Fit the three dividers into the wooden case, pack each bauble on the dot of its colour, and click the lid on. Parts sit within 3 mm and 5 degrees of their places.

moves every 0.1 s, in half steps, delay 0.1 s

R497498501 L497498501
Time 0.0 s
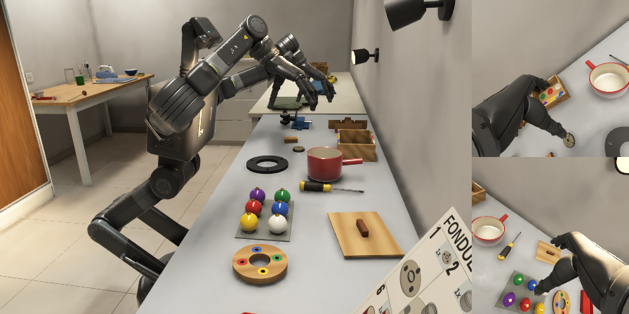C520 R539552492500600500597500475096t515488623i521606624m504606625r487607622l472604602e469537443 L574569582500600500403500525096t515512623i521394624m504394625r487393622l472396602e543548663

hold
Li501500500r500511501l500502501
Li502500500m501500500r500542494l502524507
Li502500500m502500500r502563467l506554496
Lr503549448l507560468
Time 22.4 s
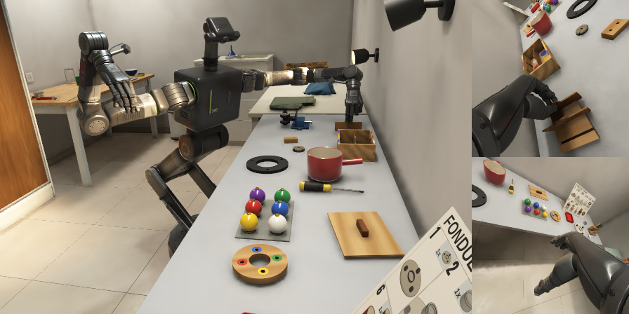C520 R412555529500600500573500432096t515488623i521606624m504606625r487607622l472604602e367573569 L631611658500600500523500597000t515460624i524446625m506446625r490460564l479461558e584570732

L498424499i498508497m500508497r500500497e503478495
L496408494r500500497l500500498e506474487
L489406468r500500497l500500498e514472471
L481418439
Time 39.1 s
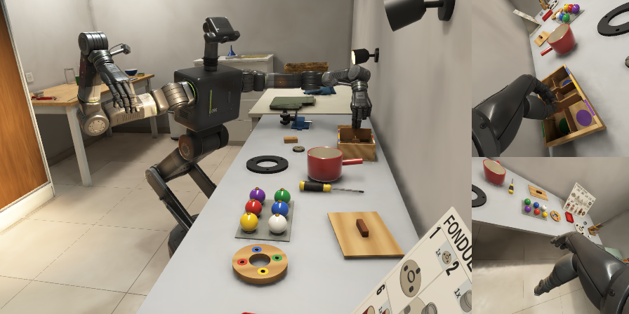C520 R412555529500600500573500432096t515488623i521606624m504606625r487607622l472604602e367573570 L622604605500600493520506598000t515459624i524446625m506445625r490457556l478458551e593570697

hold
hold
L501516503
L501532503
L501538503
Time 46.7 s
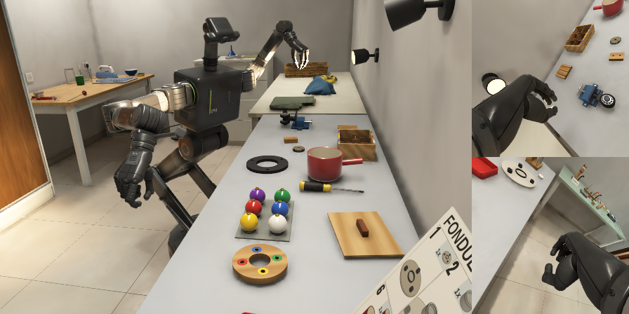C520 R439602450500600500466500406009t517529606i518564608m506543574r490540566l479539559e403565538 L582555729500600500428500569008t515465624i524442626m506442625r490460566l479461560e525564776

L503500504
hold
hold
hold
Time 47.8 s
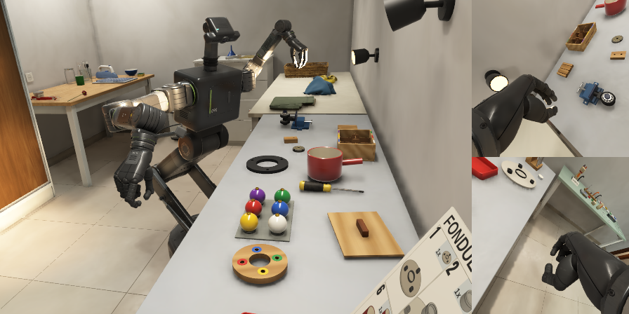C520 R439601449500600500466500406009t517529606i518564608m506543574r490540566l479539559e403564538 L582555730500600500427500568008t515465624i524442626m506442625r490460566l479461560e523563777

B505502525
B509503543
R507500499 B512504556
B514506564
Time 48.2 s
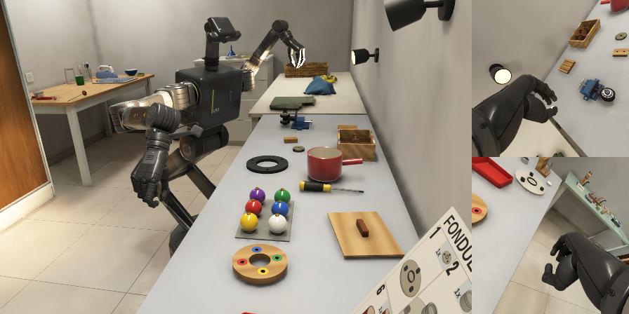C520 R460601447501600500475500403009t517529606i518564608m506543574r490540566l479539559e421564531 L578555740500600500421501561008t515465624i524442626m506442625r490460566l479461560e513563781

B515506568
B513506564
B512505556
B509504543
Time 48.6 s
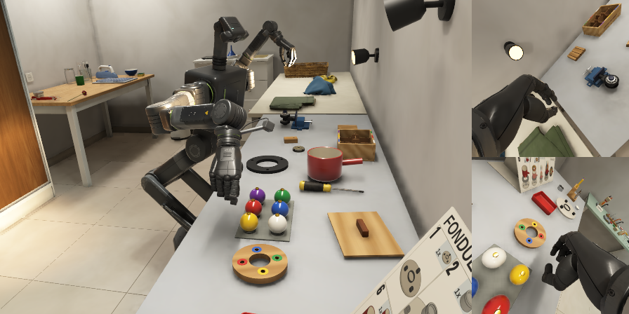C520 R504602448500600500492500400009t517529606i518564608m506543574r490540566l479539559e446564525 L570555757500600500412500547008t515465624i524442626m506442625r490460566l479461560e500563786

B505502527
hold
hold
hold
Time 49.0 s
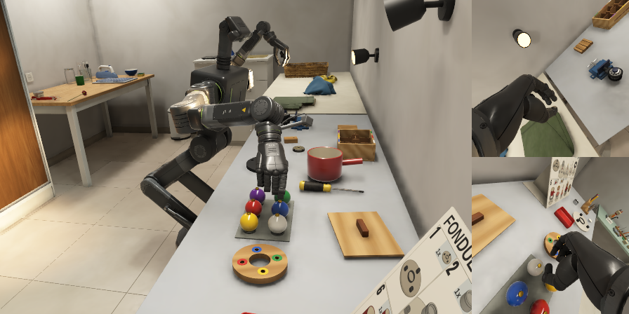C520 R525602452500600500501500400009t517529606i518564608m506543574r490540566l479539559e461564523 L564555765500600500408500539008t515465624i524442626m506442625r490460566l479461560e492563788

hold
hold
R503522499
R503542499
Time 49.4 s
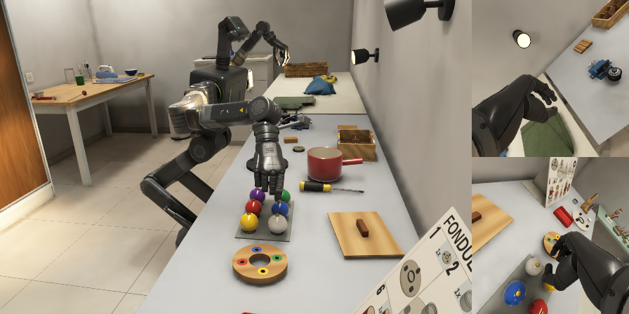C520 R524602452500600500500500400009t517529606i518564608m506543574r490540566l479539559e461564523 L563555765500600500408500539008t515465624i524442626m506442625r490460566l479461560e492563788

R503548499
R503536499
R502536501
R500542500
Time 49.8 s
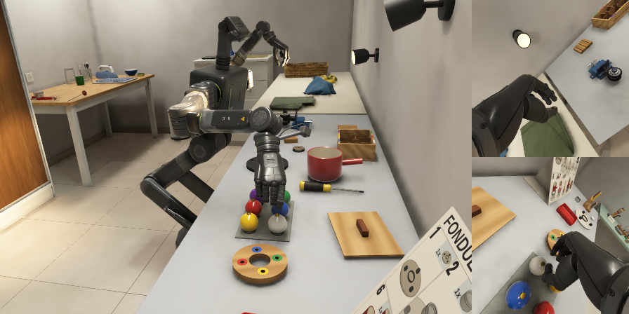C520 R525609451500600500501500400009t517529606i518564608m506543574r490540566l479539559e460566523 L563555765500600500408500539008t515465624i524442626m506442625r490460566l479461560e492563788

R500538500
R500526500
R502512501
hold
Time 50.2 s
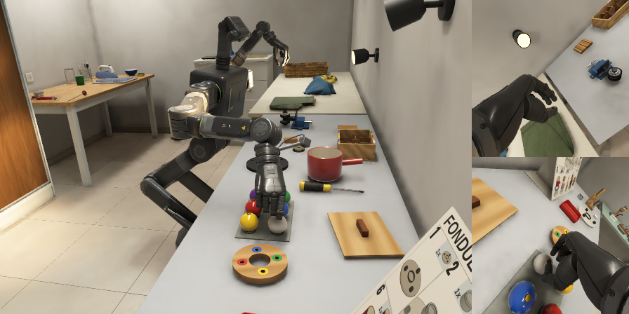C520 R524616451500600500500500400009t517529606i518564608m506543574r490540566l479539559e460568523 L563555765500600500408500539008t515465624i524442626m506442625r490460566l479461560e492563788

hold
hold
Rt500505500i501495500
R500498500
Ri500495500
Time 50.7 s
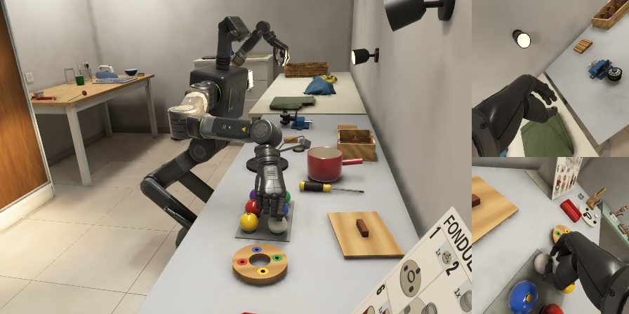C520 R525617452500600500500500400004t517533607i518561608m506543574r490540566l479539559e460568523 L563555765500600500408500539008t515465624i524442626m506442625r490460566l479461560e492563788

Rt500502500i500495500
Ri500495500
Rt500502500i501495500
Rt500501500i501495500
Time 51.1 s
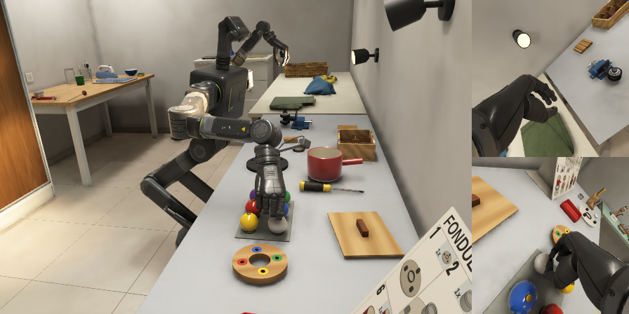C520 R524617451500600500501500400000t517535607i518556609m506543574r490540566l479539559e460568523 L563555765500600500408500539008t515465624i524442626m506442625r490460566l479461560e492563788

Rt500500498i500498498m500500499r500500499
Rt501503497i501497497m500500497r500500497l500500498
hold
R502496501t501505498i501496498m500500497r500500497l501500497
